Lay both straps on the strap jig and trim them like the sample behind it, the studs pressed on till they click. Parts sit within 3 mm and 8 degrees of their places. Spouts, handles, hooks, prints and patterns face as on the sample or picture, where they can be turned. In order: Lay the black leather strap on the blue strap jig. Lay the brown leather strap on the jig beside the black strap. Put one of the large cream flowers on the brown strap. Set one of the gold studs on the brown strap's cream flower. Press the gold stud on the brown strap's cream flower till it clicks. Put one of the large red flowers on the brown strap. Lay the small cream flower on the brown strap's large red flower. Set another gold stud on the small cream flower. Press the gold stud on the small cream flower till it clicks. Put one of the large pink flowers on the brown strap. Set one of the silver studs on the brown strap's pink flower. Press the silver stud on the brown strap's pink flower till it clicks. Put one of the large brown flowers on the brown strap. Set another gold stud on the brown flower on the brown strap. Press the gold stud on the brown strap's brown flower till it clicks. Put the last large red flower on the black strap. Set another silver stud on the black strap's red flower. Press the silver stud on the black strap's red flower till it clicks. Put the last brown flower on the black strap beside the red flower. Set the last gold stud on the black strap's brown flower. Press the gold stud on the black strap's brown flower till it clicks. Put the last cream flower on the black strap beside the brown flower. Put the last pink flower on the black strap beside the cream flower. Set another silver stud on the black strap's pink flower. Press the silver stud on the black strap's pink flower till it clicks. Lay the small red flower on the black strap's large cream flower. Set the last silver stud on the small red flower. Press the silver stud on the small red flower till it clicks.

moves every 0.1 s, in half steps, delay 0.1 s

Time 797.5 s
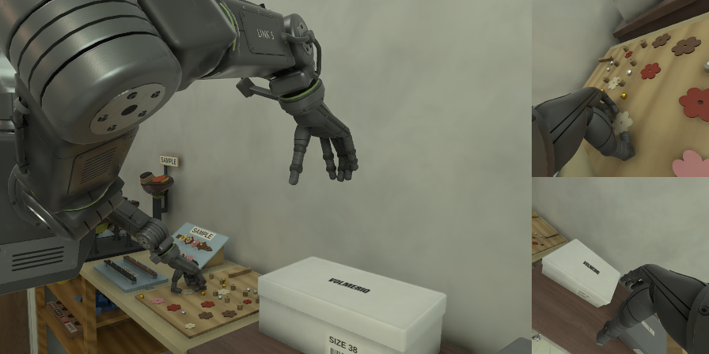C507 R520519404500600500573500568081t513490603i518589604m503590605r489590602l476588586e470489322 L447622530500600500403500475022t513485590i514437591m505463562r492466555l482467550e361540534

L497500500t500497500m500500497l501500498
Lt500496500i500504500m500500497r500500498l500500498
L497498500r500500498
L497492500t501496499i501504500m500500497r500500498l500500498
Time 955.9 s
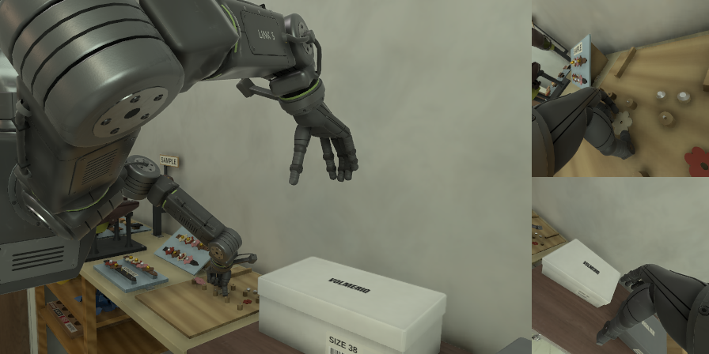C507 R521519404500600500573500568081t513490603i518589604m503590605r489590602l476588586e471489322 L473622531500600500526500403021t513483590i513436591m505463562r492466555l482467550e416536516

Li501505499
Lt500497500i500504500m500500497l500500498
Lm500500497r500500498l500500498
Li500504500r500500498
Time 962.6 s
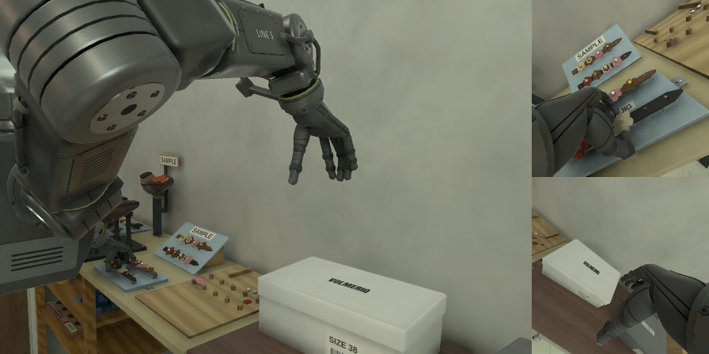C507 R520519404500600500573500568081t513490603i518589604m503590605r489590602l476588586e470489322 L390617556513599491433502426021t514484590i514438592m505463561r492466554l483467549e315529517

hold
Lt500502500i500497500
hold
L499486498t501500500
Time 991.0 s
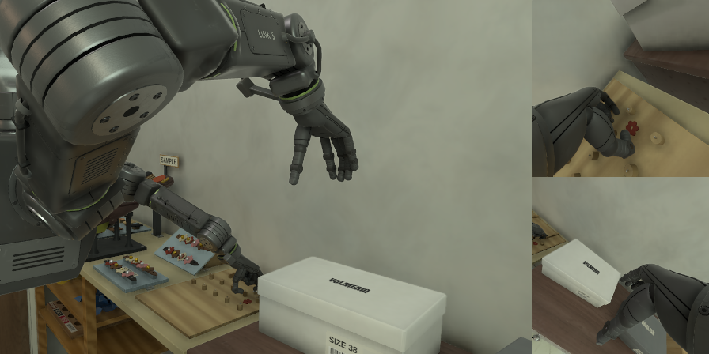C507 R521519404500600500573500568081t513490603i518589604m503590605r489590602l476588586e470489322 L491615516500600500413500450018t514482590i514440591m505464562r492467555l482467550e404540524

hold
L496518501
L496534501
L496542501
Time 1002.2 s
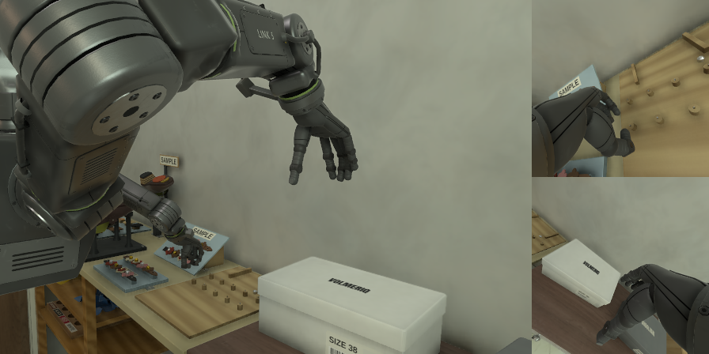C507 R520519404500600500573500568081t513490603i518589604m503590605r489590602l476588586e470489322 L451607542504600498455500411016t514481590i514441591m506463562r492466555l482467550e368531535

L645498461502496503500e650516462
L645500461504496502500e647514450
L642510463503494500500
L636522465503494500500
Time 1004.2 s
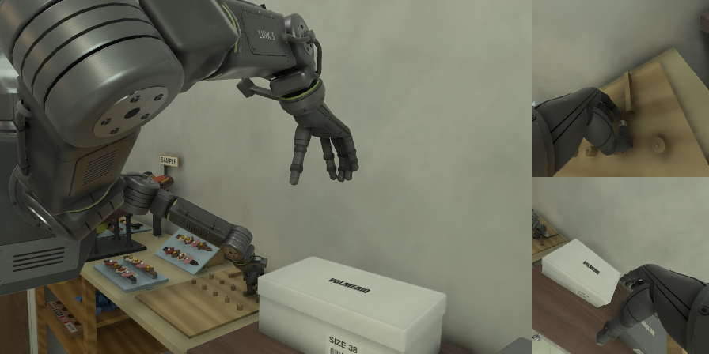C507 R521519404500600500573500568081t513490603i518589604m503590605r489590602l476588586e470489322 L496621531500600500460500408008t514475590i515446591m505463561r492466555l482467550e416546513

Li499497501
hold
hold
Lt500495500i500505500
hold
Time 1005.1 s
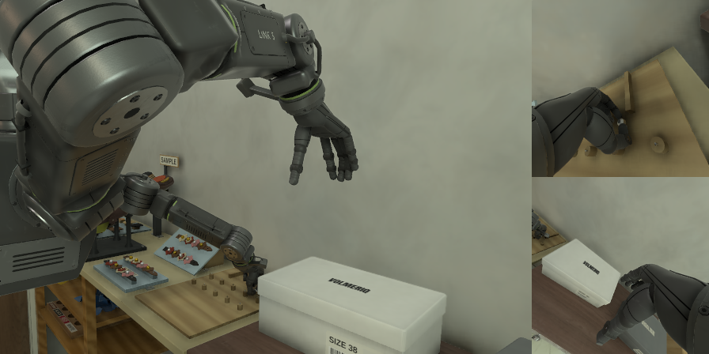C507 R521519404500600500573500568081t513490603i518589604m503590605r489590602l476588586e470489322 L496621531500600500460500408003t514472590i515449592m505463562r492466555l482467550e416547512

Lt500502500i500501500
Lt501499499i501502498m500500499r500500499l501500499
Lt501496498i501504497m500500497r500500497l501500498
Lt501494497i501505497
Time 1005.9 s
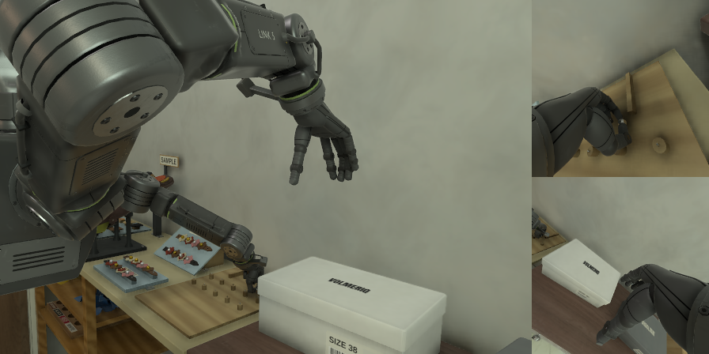C507 R521519404500600500573500568081t513490603i518589604m503590605r489590602l476588586e470489322 L496619531500600501460501408002t515472590i516452592m505463558r492466552l483467547e417545513

L442418512t501493497i501507496r500500498l500500498
L408438523e416450571
L380464528t501493497m500500498r500500498l500500498e399462572
L365484532e385470567
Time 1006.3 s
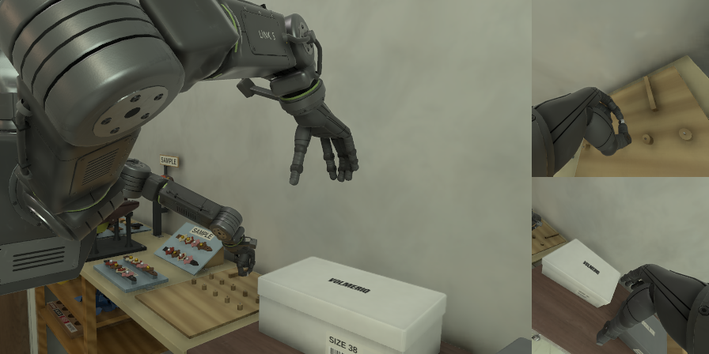C507 R521519404500600500573500568081t513490603i518589604m503590605r489590602l476588586e470489322 L487608533501600501460501408002t515472590i516452592m505463555r492467550l483467545e409537522

L360494533e376476558
L358498532m500499498r500499499l500499499e378482547
L358498532
L358500532
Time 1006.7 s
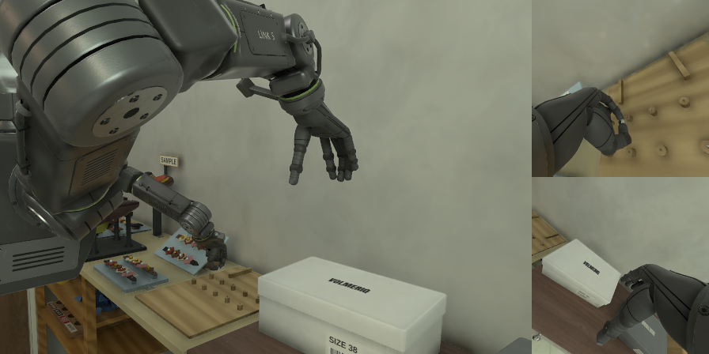C507 R521519404500600500573500568081t513490603i518589604m503590605r489590602l476588586e470489322 L465607538501600501460501408002t515472590i516452592m505463553r492466548l482467544e389533532

L358502532
L359502534r499499499l500499499
L359500534e361486500
L359500534e361484490
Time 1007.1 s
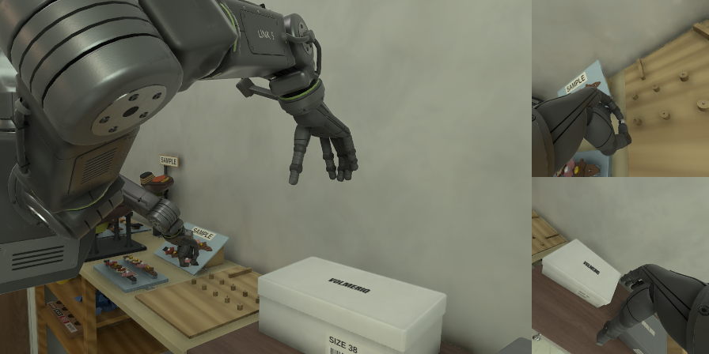C507 R520519404500600500573500568081t513490603i518589604m503590605r489590602l476588586e470489322 L443607544501600501460501408002t515472590i516452592m505462552r492465548l482466543e368531535

L360500533e364482480
L360500533
L361500530
L361500530
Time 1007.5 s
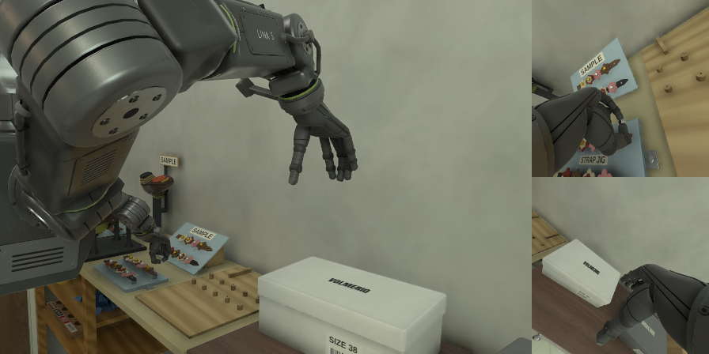C507 R520519404500600500573500568081t513490603i518589604m503590605r489590602l476588586e471489322 L420607549501600501460501408002t515472590i516452592m505462552r491465547l482465543e345529533

L364504530
L366510531
L386516527
L411520520
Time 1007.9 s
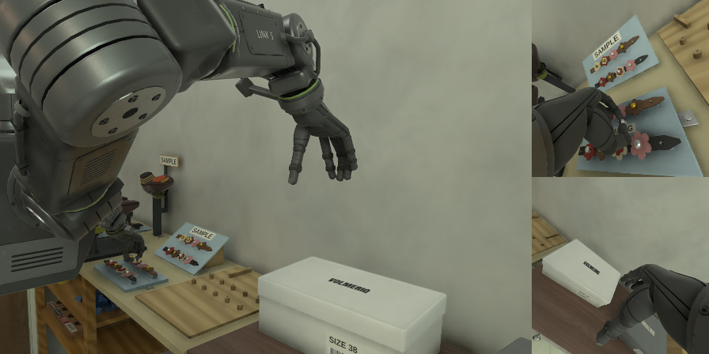C507 R520519404500600500573500568081t513490603i518589604m503590605r489590602l476588586e471489322 L398608554500600500460500408002t515472590i516452592m505462552r491465547l482465543e324529524

L442516512
L468510506
hold
hold
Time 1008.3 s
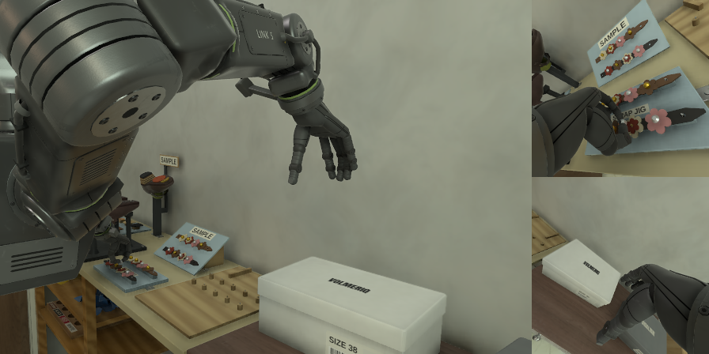C507 R520519404500600500573500568081t513490603i518589604m503590605r489590602l476588586e471489322 L389610557500600500460500408002t515472590i516452592m505462552r491465547l482465543e316528518

L499500498
hold
L500500497
L505508496503500500500
L509514496507500500500
L509518496508500501500
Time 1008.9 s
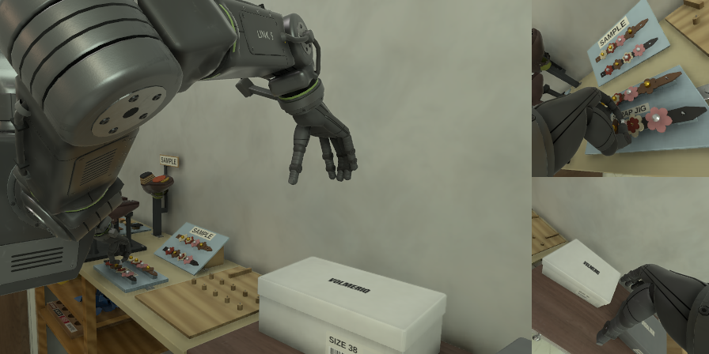C507 R520519404500600500573500568081t513490603i518589604m503590605r489590602l476588586e471489322 L389611557500600501460501408002t515472590i516452592m505462552r491465547l482465543e316528518

L505518496
L503516498
L499512498
hold
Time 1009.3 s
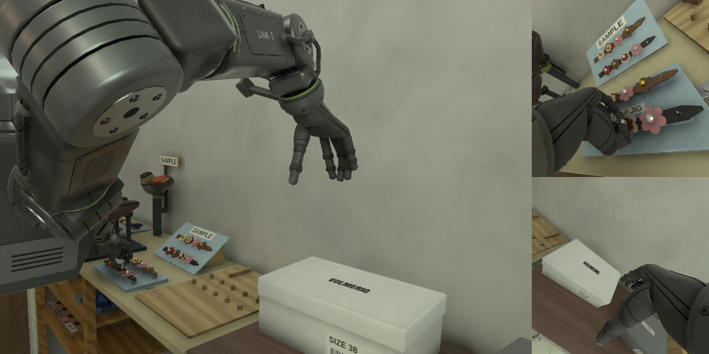C507 R520519404500600500573500568081t513490603i518589604m503590605r489590602l476588586e471489322 L390614556499600504460503408002t515472590i516452592m505462552r491465547l482465543e319529520

hold
L499500498
hold
hold
Lt501497499i500504498
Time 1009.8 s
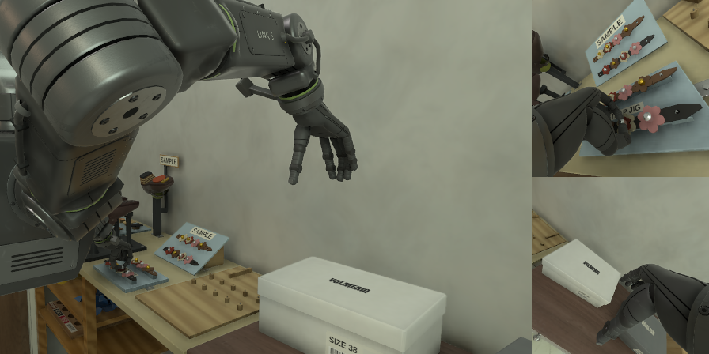C507 R520519404500600500573500568081t513490603i518589604m503590605r489590602l476588586e471489322 L390615556499600504460504408002t515472590i516452592m505462552r491465547l482465543e320529520

Lt501500500i500501500
Lt500501500i500499500
Lt499502500i500498500
hold
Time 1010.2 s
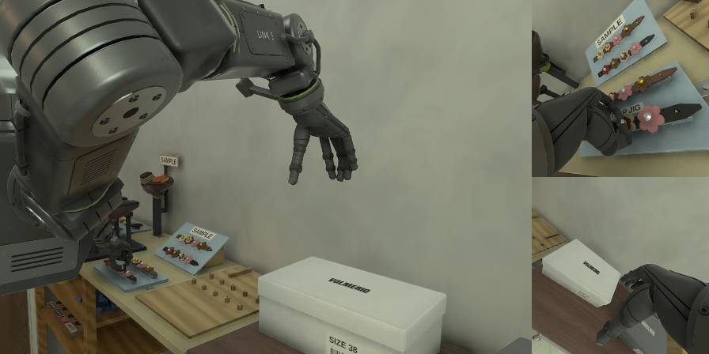C507 R520519404500600500573500568081t513490603i518589604m503590605r489590602l476588586e471489322 L390615556499600504460504408004t515473590i516452592m505462552r491465547l482465543e320529520

Lt500501500
L497494500497500500500
L497486500494500499500t500499500i500498500m500501503r500500501l500500501
L498482501492500499500m500500505r500501503l500501503
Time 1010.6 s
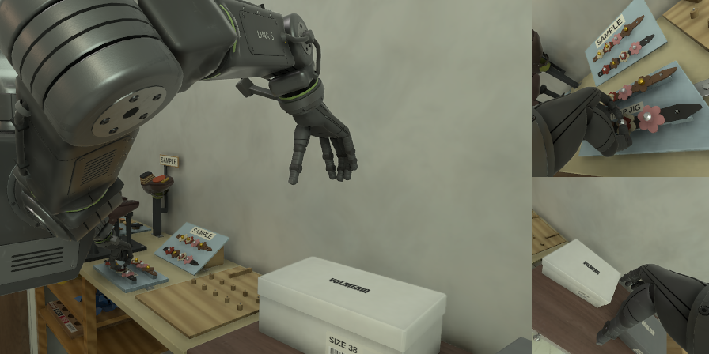C507 R520519404500600500573500568081t513490603i518589604m503590605r489590602l476588586e471489322 L390615556499600503460503408005t515474590i516450592m505462553r491465547l482465543e320529520

Lm500500505l501502505
L500490500i499500500m500500505r500501506
L499496498i499500500m500500505l500500503
Lm500501504l500500502
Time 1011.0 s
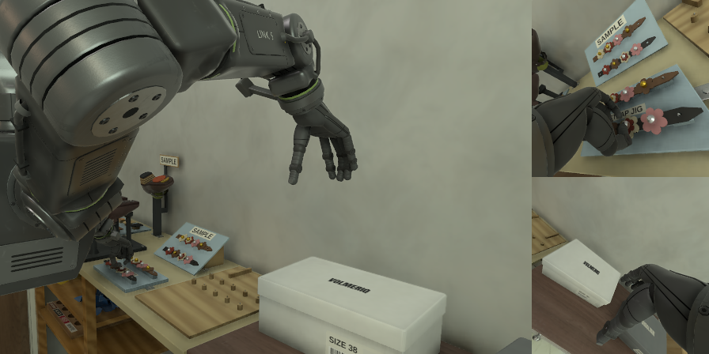C507 R520519404500600500573500568081t513490603i518589604m503590605r489590602l476588586e471489322 L390613556500600500460500408005t515473590i515449592m505463559r491466552l482467547e318529519

Lm500500502r500500502
Lm500500501l500500501
Lm500500501r500500501l501500501
hold
L500498497
Ll500500501
hold
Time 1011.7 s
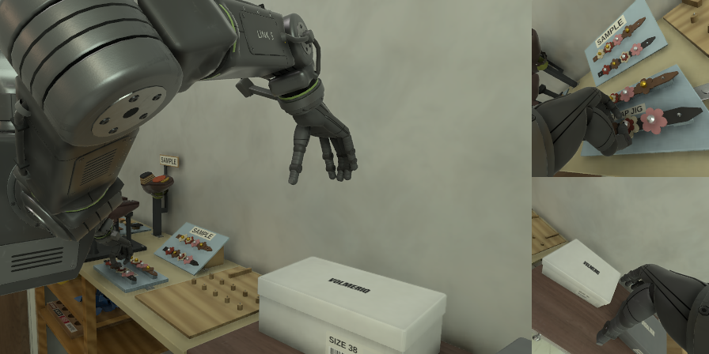C507 R520519404500600500573500568081t513490603i518589604m503590605r489590602l476588586e471489322 L390613556500600500460500408005t515473590i515449592m505464562r491466555l482467550e318529519

hold
Lt500498501i500503500
L499500498t500495501i501505500
Lt500496500i501505500
Lt500496500i501505500
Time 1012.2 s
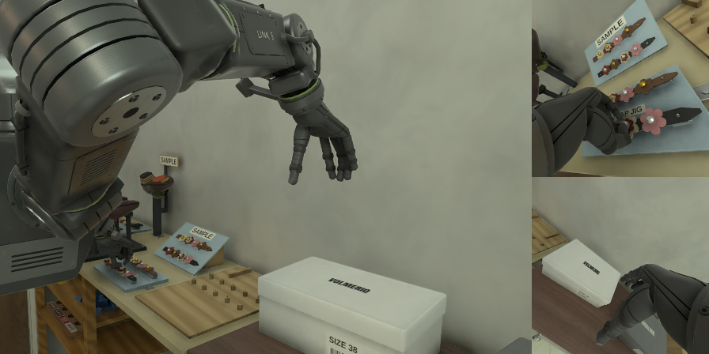C507 R520519404500600500573500568081t513490603i518589604m503590605r489590602l476588586e471489322 L390613556500600500460500408002t515471591i515451592m505464562r491466555l482467550e318529519

Lt500497500i500505500
Lt500497500i500504499
L499500498t500496500
L497508500t500496499
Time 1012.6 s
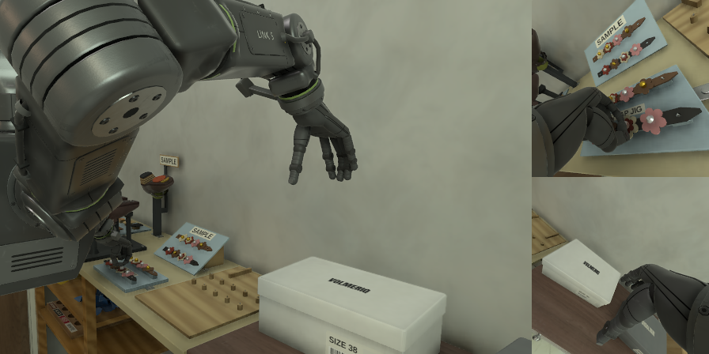C507 R520519404500600500573500568081t513490603i518589604m503590605r489590602l476588586e471489322 L390613556500600500460500408000t515467591i516456592m505464562r491466555l482467550e318529519

L496518498t501496497i501505497m500500499l500500499
L494528499t501495497i501507497m500500497r500500498l500500498
L494536499t502489493i503513492l501500498
L493536500t503483489i504517488m500500497r500500497l501500498
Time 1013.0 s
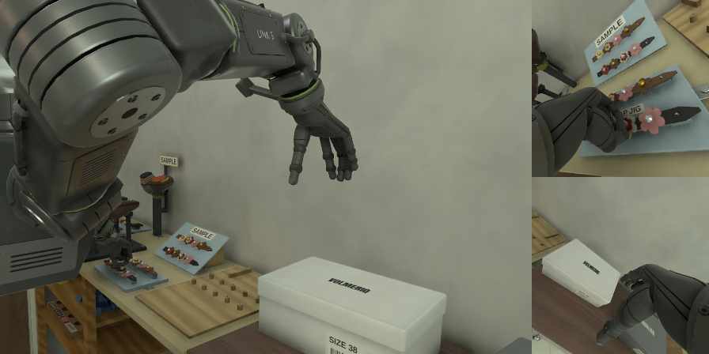C507 R520519403500600500573500568081t513490603i518589604m503590605r489590602l476588586e471489322 L390614556500600501460501408000t515466589i516457590m505463560r491466554l482467549e319529520

Lm500500497l501499498
Lr500500498
Lt500502503i499499503m500500504r500500503l500500503
Lt500500503i500501503l500501503
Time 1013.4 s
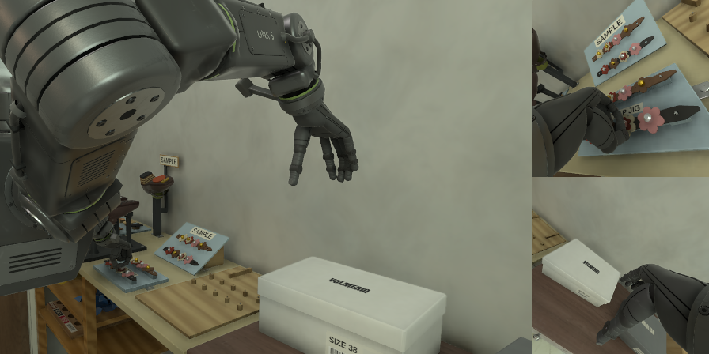C507 R520519403500600500573500568081t513490603i518589604m503590605r489590602l476588586e471489322 L390614556501600501460501408000t515466587i516457588m505463557r492466552l482466547e320529520

hold
Li500500504
hold
hold
Lt500502503i499498503
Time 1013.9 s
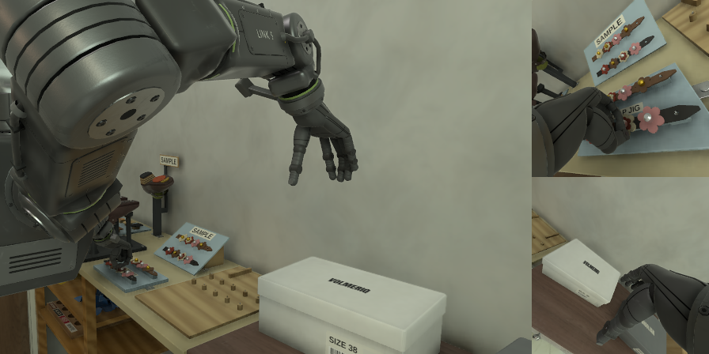C507 R520519403500600500573500568081t513490603i518589604m503590605r489590602l476588586e471489322 L390614556501600501460501408000t515466587i517457588m505463562r492466555l482467550e319529520

Lt501495499i500505499m500500498r500500498l500500498
Lt502488495i502510495m500500497
Lt502486494i502512494r500500497l501500498
L496518501t502489497i502510497r500500499
L499498498t500502507i499498504m500500501l501500500
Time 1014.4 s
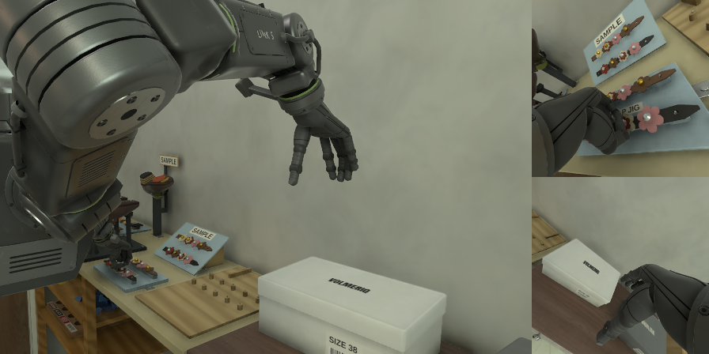C507 R520519403500600500573500568081t513490603i518589604m503590605r489590602l476588586e471489322 L390615556501600501460501408000t515466585i517456586m506463560r492467553l482467548e320529520

L499478498t499519511i497479511m500500502r500500502l500500501
L497464500498502501500t497530511i496469511
L484448499500508500500t497533508i497470508m500500502l500500501
L463432500500520500500t499521502r500500501l500500501
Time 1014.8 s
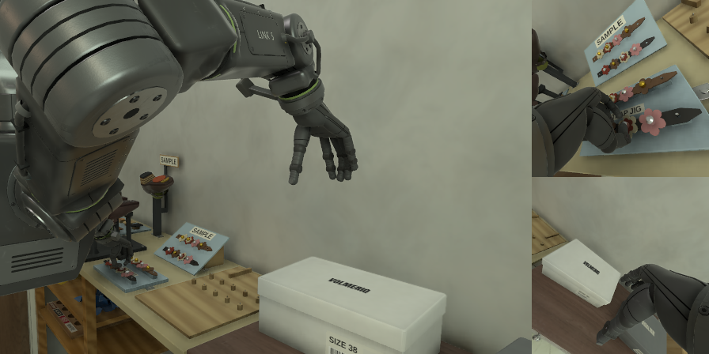C507 R520519404500600500573500568081t513490603i518589604m503590605r489590602l476588586e471490322 L390612556500600500460500408014t514478595i514440597m506463561r492467554l482467549e318529519

L441422501500532500500t500508500i500495500l500500501
L424416504500540500500t501501500
L418414506500544500500t500499500
L416416507502544499500e438476412
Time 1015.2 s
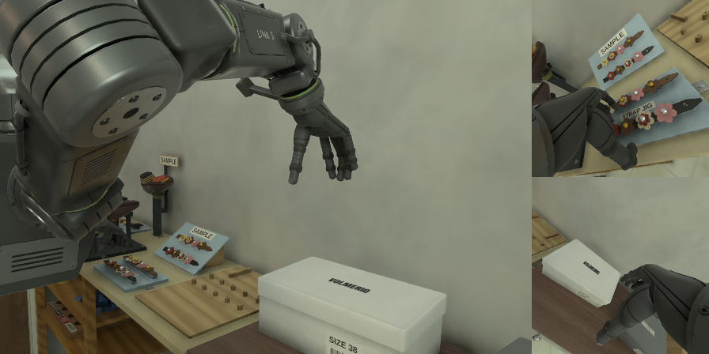C507 R520519404500600500573500568081t513490603i518589604m503590605r489590602l476588586e471489322 L383601556499600499447499415042t513498597i513424599m506463562r492467555l482467550e307526509

L428424506502540499500e453480425
Re497494500 L444440504502532499500e468484446
L462460503500522497500
L478480501500512500500
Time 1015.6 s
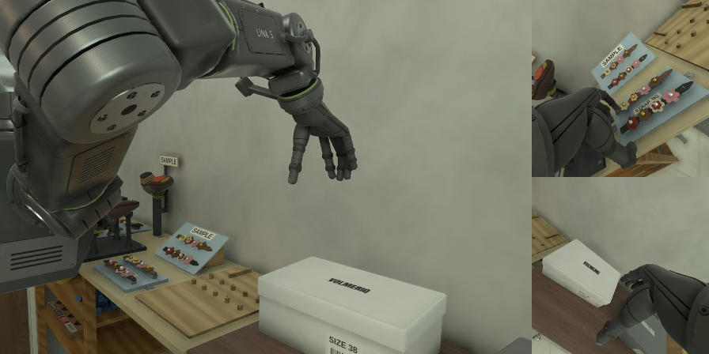C507 R520519404500600500573500568081t513490603i518589604m503590605r489590602l476588586e471489322 L372590557500600500432500427041t512497597i513425598m506463562r492467555l482467550e299523496

L490490500500506500500
hold
hold
hold
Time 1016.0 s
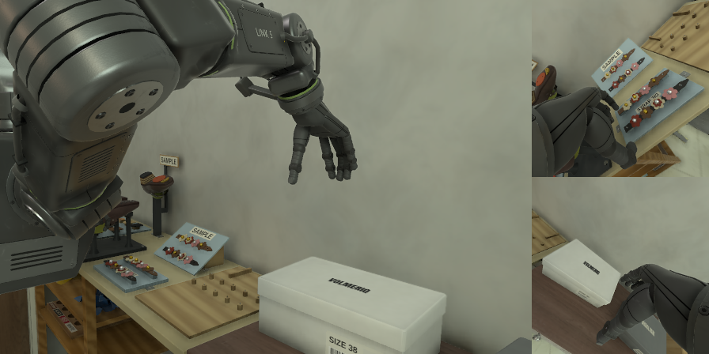C507 R520519404500600500573500568081t513490603i518589604m503590605r489590602l476588586e470489322 L368586558500600500426500433041t512497597i513425598m506463562r492467555l482467550e297522494

hold
hold
hold
hold
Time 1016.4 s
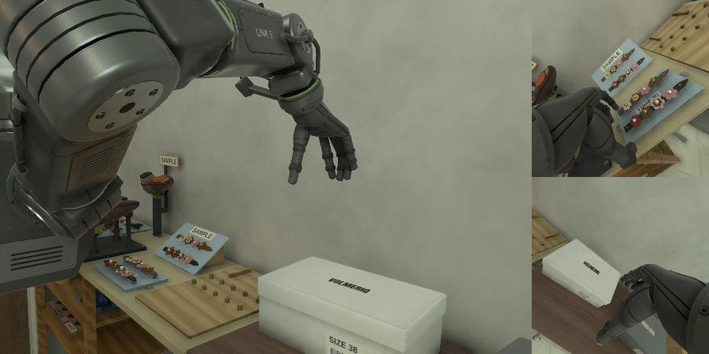C507 R520519404500600500573500568081t513490603i518589604m503590605r489590602l476588586e470489322 L368586557500600500426500433041t512497597i513425598m506463562r492467555l482467550e297522494

hold
hold
hold
